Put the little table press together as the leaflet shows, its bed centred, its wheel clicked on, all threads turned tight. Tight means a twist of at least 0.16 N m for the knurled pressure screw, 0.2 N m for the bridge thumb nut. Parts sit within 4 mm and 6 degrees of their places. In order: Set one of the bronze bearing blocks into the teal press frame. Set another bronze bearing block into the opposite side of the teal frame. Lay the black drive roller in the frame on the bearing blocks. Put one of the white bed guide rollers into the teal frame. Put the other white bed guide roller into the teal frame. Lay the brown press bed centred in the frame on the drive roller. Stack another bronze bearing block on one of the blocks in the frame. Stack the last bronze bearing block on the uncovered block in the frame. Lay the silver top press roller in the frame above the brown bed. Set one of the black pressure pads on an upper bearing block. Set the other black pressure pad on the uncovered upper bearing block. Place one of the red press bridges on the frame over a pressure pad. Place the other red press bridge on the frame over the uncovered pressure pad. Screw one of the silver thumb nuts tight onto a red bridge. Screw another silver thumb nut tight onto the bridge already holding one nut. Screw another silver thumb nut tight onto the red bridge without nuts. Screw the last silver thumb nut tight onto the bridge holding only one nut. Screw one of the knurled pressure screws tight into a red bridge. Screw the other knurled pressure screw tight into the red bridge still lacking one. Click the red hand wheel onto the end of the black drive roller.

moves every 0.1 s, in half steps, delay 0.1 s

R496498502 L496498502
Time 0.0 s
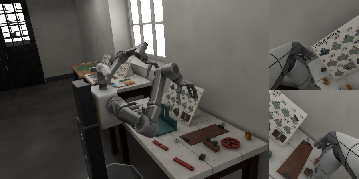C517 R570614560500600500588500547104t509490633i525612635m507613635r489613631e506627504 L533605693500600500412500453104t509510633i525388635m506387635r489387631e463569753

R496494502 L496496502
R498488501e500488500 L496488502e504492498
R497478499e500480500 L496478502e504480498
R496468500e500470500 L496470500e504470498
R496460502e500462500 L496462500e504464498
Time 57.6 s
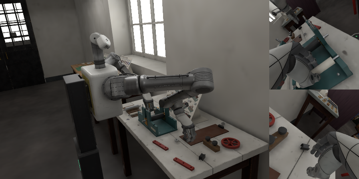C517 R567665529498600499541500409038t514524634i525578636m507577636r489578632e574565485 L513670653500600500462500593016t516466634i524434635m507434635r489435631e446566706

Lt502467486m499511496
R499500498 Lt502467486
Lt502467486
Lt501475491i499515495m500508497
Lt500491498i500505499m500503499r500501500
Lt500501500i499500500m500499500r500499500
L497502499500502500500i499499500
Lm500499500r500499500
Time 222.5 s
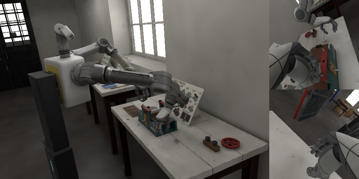C517 R534664555500600500419500442038t514524634i525578635m507578635r488578631e529568508 L503635630500600499420500560018t516467634i525432635m506433635r489436632e432531689

L497524499t499484495
Lt499484495
L496502500t499484495
Lt499484495
Lt499484495
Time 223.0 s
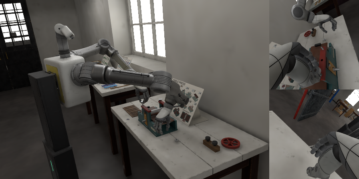C517 R534664555500600500419500442038t514524634i525578635m507578635r488578631e529568508 L503639630500600499420500560018t516467634i525432635m506433635r489436632e433534689

Lt499484495
L495502504498500496500t499484495
L492504506497500493500t499484495
L492504506t499484495
L495502503t499484495
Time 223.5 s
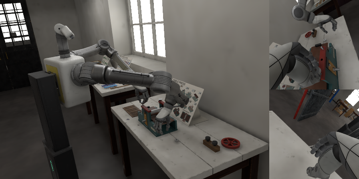C517 R534664555500600500419500442038t514524634i525578635m507578635r488578631e529568508 L503640630503600498420504560018t516467634i525432635m506433635r489436632e431536691

L497506497t498484495
L497510497t498484495
L497510499t498484495
L496510502t498484495
L496506500t498484495i498512495
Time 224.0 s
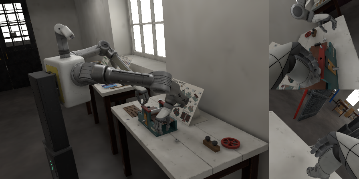C517 R534664555500600500419500442038t514524634i525578635m507578635r488578631e529568508 L503642630503600498420503560018t516467634i525432635m506433635r489436632e432538691

L496504500500504500500t498484495
L496502500500520500500t498484495
L496500500500538500500t498485495
L496498500500562500500t498484495i498512496
L496498502498582501500t498484495
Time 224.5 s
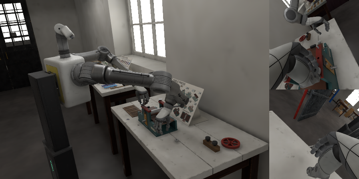C517 R534664555500600500419500442038t514524634i525578635m507578635r488578631e529568508 L503643630502600498440503580018t516467633i525432635m506433635r489436632e426555697

L498498501498584501500t498485495
L497498499500570500500t498485496
L497498499500540500500t498485496
Lt498485495
Lt498485495m501504498
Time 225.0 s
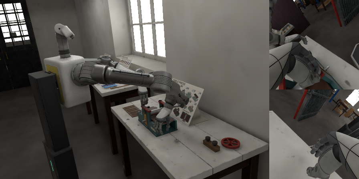C517 R534664555500600500419500442038t514524634i525578635m507578635r488578631e529568508 L503643630500600497486503599018t516467634i524432635m506433635r489436632e429567692

Lt498485495
L496498500500500500500t498489497i499509498m500503499
Lt499497500i500503500m499501500
L486498502t500501500i500499500m499500500
L452496505504500500500m500499500r500499500
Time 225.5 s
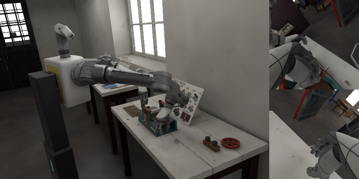C517 R534664555500600500419500442038t514524634i525578635m507578635r488578631e529568508 L503643630500600497486503599021t516468634i525431636m506431635r489436632e429567692

L431496503508500498500t500500499i500499499r500498500
L460496485t500502500i500498500m500503499r500499500
L504500471t499503500i500496500m500499499r501505497
L540500477i500498500r501504498
L557498494t500503500m500496500r500497499
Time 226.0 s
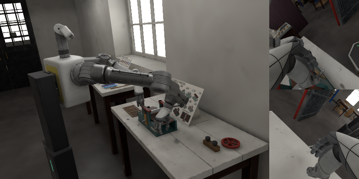C517 R534664555500600500419500442038t514524634i525578635m507578635r488578631e529568508 L499643626501600500486500599025t515470634i524428635m506429635r489433631e429564692

L560498505i500499500r500493500
L555498510t501495500
L522498527t501493499
L486496542t500498500
L454496528
